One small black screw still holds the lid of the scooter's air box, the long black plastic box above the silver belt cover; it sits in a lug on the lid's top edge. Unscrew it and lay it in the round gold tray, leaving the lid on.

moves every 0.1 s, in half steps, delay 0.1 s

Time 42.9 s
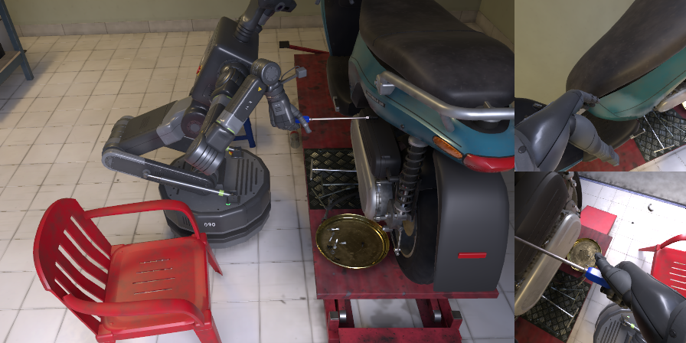C540 R524702555541571557504561421000t563596579i520538573m505536571r492534566l476536555e452701515 L561635643500600500400500502096t515512623i521394624m504394625r487393622l472396602e532630709

R493490505525502496500i501501495e471510512
R494478513570502493500l500503498e449530524
R496468513608502490500e438548536
R499460510624504487500
R499458501628502488500l500502500
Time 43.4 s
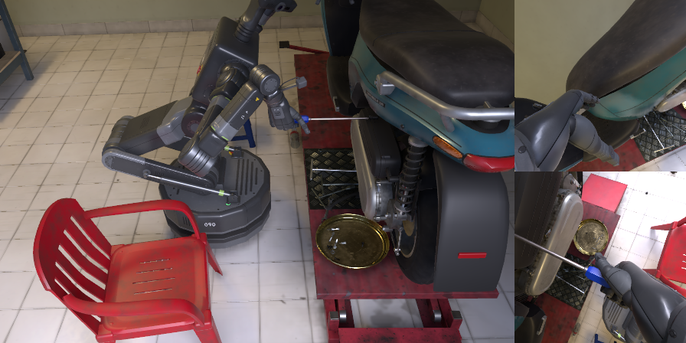C540 R523698558541545579505586449000t563596579i521539572m505536571r492534566l477536555e445706518 L561635643500600500400500502096t515512623i521394624m504394625r487393622l472396602e532630709

R497458497625502489500l499503499e467576546
R497460489627500487500i501501496
R496464480628500488500
R496472475618500490500l500503497
R496482475606500493500l501503496e514610574
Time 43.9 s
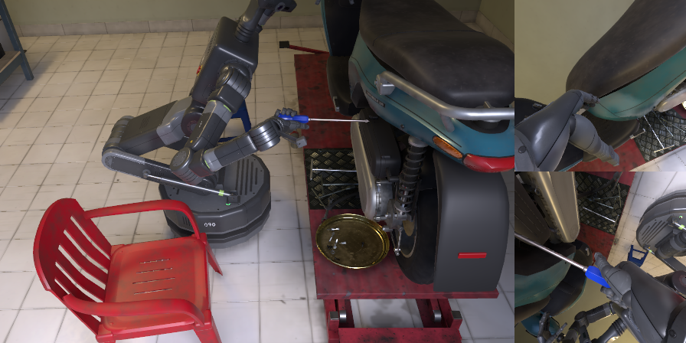C540 R523685556541451577508586550000t563596579i521538572m505536571r492534567l476536556e435724529 L561635643500600500400500502096t515512623i521394624m504394625r487393622l472396602e532630709

R497486476595500493500e551644596
R497492476597498493500l500501499e585666633
R497496470610496494500l499501498e598656670
R497502468623496492500l499502498e600630707
R497508468626496491500i501501495l499503497e587588717
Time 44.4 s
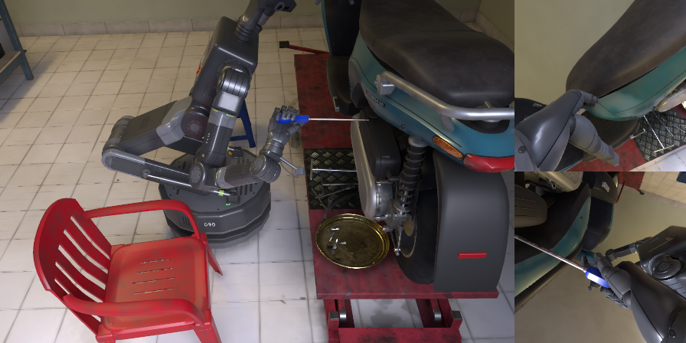C540 R522680546539409512510517598000t563596579i521539573m505537571r492534566l476536555e446756556 L561636643500600500400500502096t515512623i521394624m504394625r487393622l472396602e532630709

R494510476597496493500l500503497e556546671
R495508490554496497500e524516591
R497502497e503502527
Re497500503
hold
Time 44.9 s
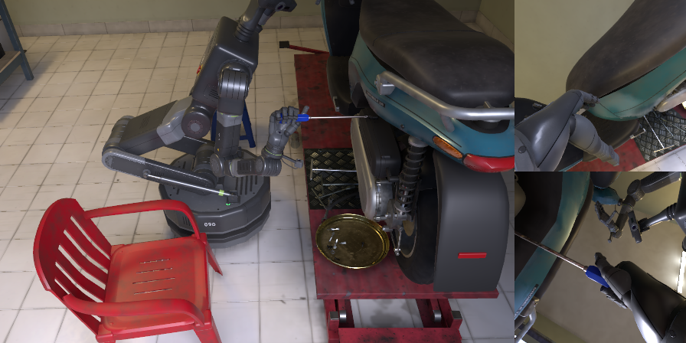C540 R522682539538419454507453588000t563596579i522539572m505537571r492534566l476537554e457768589 L561636643500600500400500502096t515512623i521394624m504394625r487393622l472396602e532630709

R497496503
R495494503500500503500
R492494503
R492494500497502500500 L497498503
R494494500496506499500
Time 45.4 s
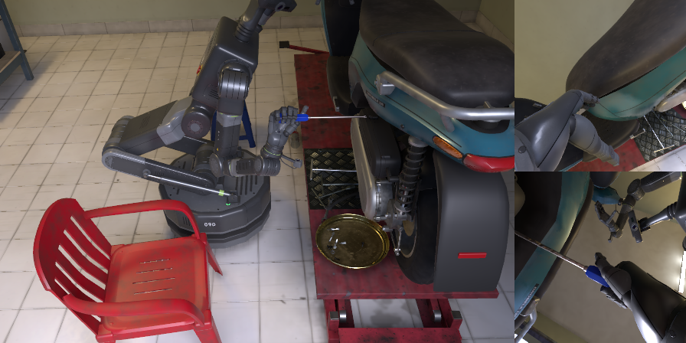C540 R522682539538420454508453588000t563596579i522539572m505537571r492534566l476537554e456768589 L561636643500600500400500502096t515512623i521394624m504394625r487393622l472396602e532630709

R499496499494508497500
R500498500496508496500
hold
hold
R499496501
